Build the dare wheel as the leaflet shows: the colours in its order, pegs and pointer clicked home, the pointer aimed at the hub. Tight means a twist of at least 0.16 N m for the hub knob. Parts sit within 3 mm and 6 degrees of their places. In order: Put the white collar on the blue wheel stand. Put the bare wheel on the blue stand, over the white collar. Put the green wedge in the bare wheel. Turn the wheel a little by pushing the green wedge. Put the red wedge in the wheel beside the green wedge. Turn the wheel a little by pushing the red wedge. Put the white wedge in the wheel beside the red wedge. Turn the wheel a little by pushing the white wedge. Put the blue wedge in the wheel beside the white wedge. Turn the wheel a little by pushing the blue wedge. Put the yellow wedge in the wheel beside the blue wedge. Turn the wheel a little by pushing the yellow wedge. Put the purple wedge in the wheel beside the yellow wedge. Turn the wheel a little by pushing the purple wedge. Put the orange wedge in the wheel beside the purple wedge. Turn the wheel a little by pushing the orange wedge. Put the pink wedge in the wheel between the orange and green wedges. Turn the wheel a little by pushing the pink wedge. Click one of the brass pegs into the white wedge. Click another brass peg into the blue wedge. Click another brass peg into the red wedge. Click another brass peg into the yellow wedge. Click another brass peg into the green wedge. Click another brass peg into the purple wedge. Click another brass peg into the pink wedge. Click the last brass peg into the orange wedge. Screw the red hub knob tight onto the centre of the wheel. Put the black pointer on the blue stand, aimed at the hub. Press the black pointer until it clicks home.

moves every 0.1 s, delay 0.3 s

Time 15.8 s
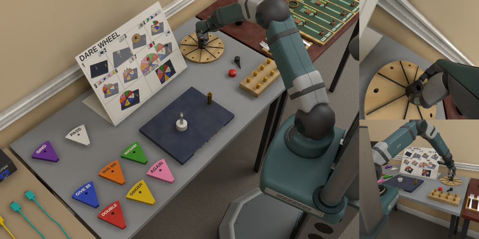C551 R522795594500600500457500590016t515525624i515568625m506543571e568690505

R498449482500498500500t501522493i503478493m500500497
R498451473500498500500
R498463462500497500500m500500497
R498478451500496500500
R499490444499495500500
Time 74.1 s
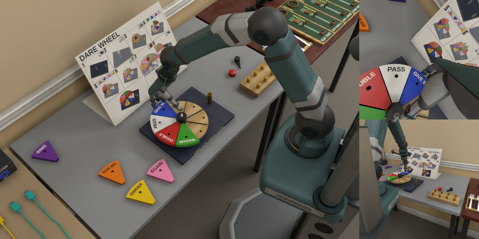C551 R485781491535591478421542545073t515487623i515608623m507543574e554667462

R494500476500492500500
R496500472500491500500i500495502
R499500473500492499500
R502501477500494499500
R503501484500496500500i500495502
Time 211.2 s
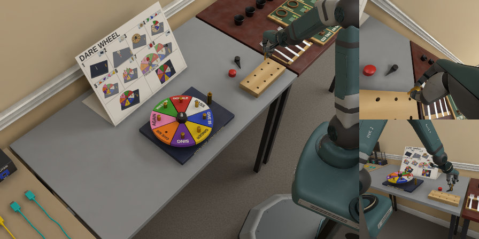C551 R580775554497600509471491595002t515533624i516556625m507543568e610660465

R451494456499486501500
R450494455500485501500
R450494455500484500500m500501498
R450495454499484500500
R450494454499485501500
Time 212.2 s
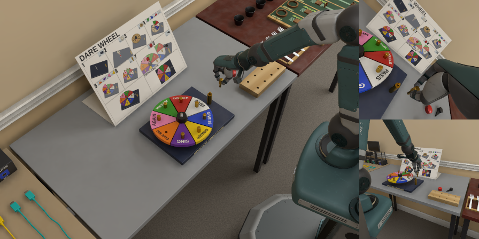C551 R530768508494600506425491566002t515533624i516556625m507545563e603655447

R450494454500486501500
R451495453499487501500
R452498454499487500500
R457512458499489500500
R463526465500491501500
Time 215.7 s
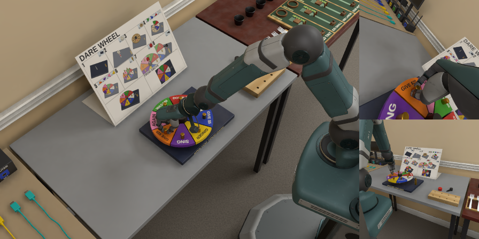C551 R485784467491600502404491528001t515535624i516557626m507546562e574668445

hold
hold
hold
R500499500t503523491i504475489
R500498500t501508498i501491497
R500496500t500499500i500501500
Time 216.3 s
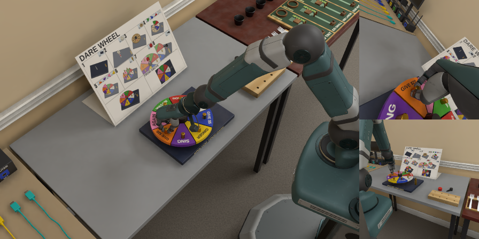C551 R485783467492600502404491528001t515535624i516557626m507546562e575667445

R500494500t500497500i499503500
R500490500t500496499i500505499
R501487501t500484500i499517499m500499505
R506487506500501500500t500484500i499518499m500498507
R514489513500503500500t500489501i499513500m499500506
R527492525500507500500i500504500m499500506
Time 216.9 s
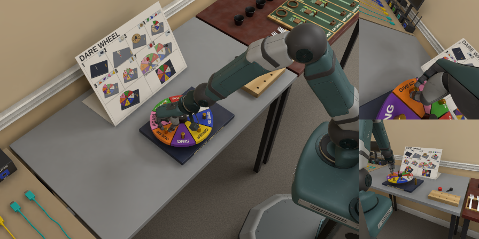C551 R485780467492600502404491528008t515530624i516561625m507545563e577665445

R538496535500510499500m500500505
R544498541500511499500m500499504
R546500543500512499500
R548500545500514499500
R548500546500514499500
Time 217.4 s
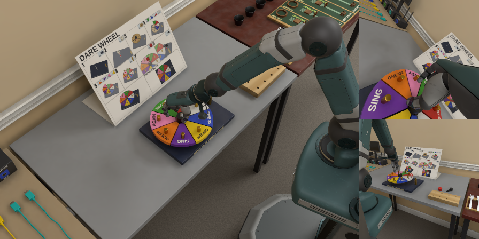C551 R499775479492600503408492539029t515517625i515577625m506544573e587660447

R546500548500515499500
R543500551500515499500
R539501554500515499500
R536501558500515499500
R533501560500514499500
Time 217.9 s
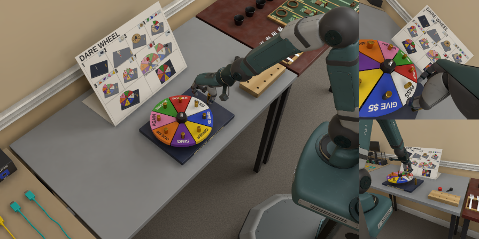C551 R523775502494600504421493561028t515517625i515577625m506543574e597658451

R531500560500513499500
R531501560500513499500
R531505559500512499500
R529517553500511500500
R525528544501509500500
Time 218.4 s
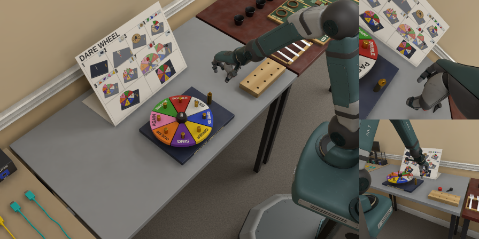C551 R540775532496600504440494580028t515517625i515577625m506543574e599661462

R517530529501505500500
R509525514
R505514505500501500500
hold
hold
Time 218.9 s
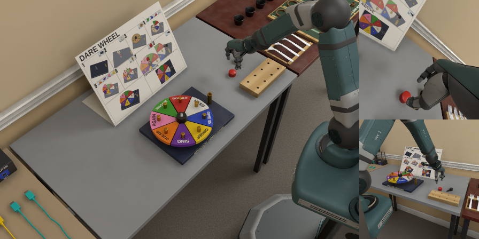C551 R551786553497600504453495588028t515517625i515577625m506543574e597669477

hold
R500506500
R500513500
R500520500
R500523500
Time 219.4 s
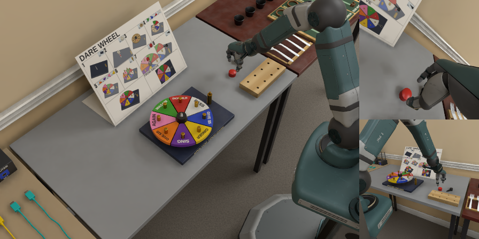C551 R552789554497600504454495588028t515517625i515577625m506543574e597670479

R500519500
R500513500
R500507500
hold
hold
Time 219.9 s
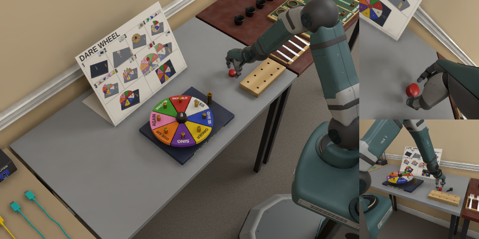C551 R552798554498600504454495588028t515517625i515577625m506543574e594675483

hold
Rt500506499i500495500
hold
Rt500505500
Rt500504500i500496500
Ri500496500
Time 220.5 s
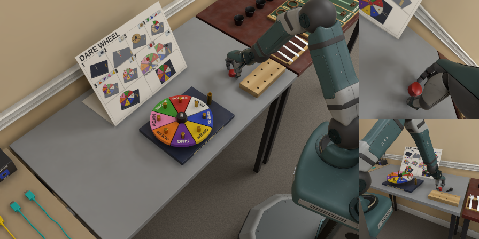C551 R552800554497600504454495588023t515521624i515573625m506543574e594676484

Rt500504500i500496500
Rt500504500i500495500
Rt500500499i500499500
Rt500504499i500495499m500500499
Rt501510498i501490497m500500497
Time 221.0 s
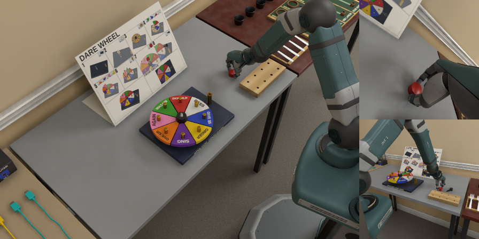C551 R552800554497600504454495588016t515525624i515569626m506543574e594676484

Rt501513498i501488497
Rt501512497m500500497
R500495499t501513497i502488497m500500497
R499486499i502487497m500500497
R497472496500499500500t500512497m500500497
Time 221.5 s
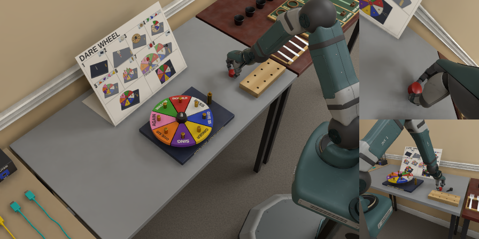C551 R552800554497600504454495588014t515526624i515567625m506543571e594676484

R495458493500498500500
R491450488500497500500m500500497
R488448483500496500500
R481458474500494500500m500500497
R472477462500491500500
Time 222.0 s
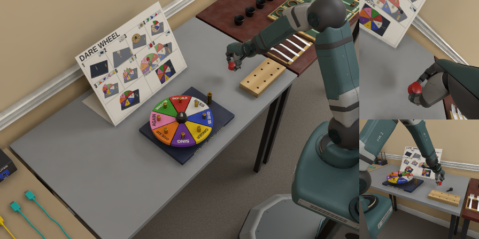C551 R550783551497600505451494587014t515527624i515567625m506544566e598667473

R465492454499488499500
R463499452499487500500m500501499
R463500451500487500500
R463501450500487500500
R462501450499487500500
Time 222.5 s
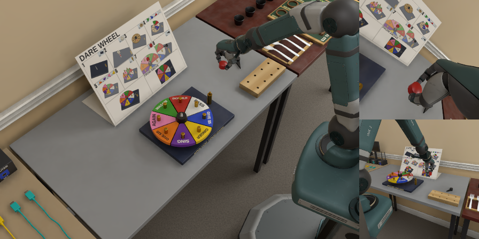C551 R535771531497600504436495577014t515527624i515567625m506544563e599660459

R461501449499487500500
R461500449499487501500
R462500449500487501500
R463501450500487501500
R464501451499487500500
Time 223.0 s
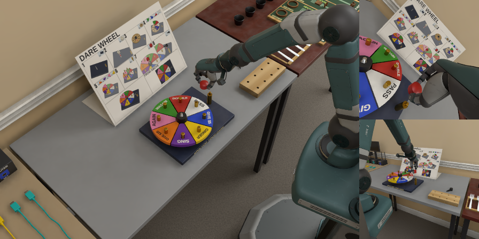C551 R516771505496600503419495559014t515527624i515567625m506545563e595659451

R470504459499490500500
R479508472500493501500
R488508484500496501500
hold
R498501497
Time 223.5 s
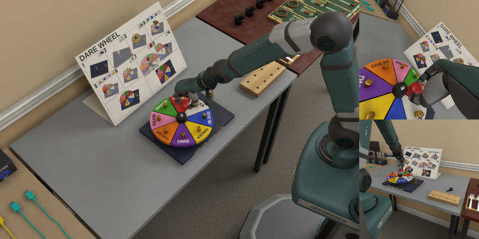C551 R500772484495600503409495542014t515527624i515567625m506545563e588660447

hold
hold
R500503500
R500505500
R500505500
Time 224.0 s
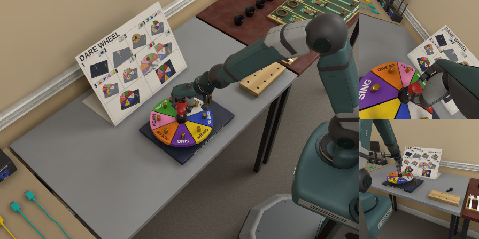C551 R499773482495600502409494540014t515527624i515567625m506545563e587661447

R500504500
R500503500
R500502500
R500502500
hold
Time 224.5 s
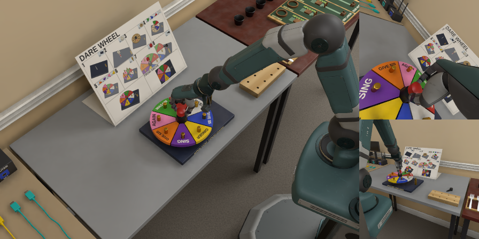C551 R499775482495600502409494540014t515526624i515567625m506545563e586661448

hold
Rt500518495i502482494
Rt501519495i503480494
Rt500520494i503480494
R501500501t501520494
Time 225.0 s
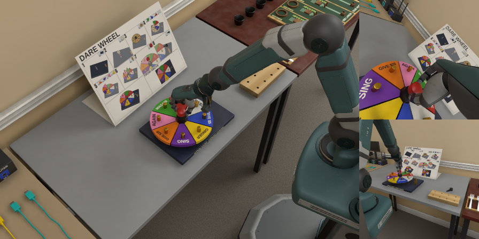C551 R499776482495600502409494540014t515527624i515567625m506545563e586661448

R501500500
R500499499
R499498499
R499499501
R500502501
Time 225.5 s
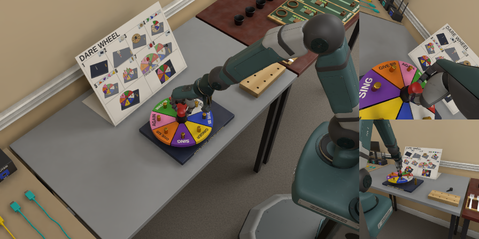C551 R499776482495600502409494540014t515527624i515567625m506545563e586661448

R500503500
R500502500
R500503500
hold
R499501500
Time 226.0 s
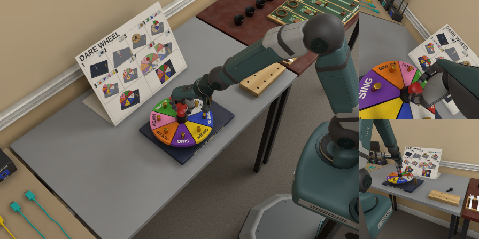C551 R499776482495600502409495540014t515527624i515567625m506545563e585662448

R499501500
R499502500
R500502500
R500502500
hold
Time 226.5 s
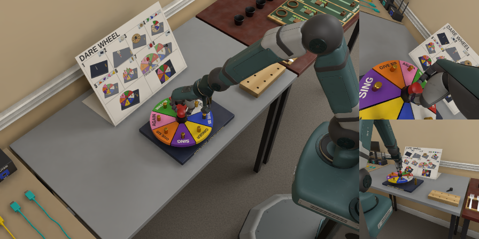C551 R499777482495600502409495540014t514526624i515566625m506545563e585662448

R500503500
hold
hold
R500502500499500499500
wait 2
R500500500
hold
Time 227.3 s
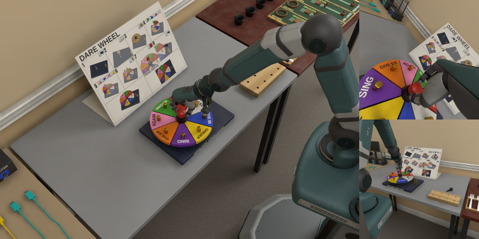C551 R499777482496600502409495541014t514527624i515566625m506545563e584662448

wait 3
R500499500498500495500t502517495i503483495
R500497500496500491500t500507498i501493498
R501498500497500493500t500499500i500501500
R502499499t500497500i500502500
R504500498t500495500i500503500
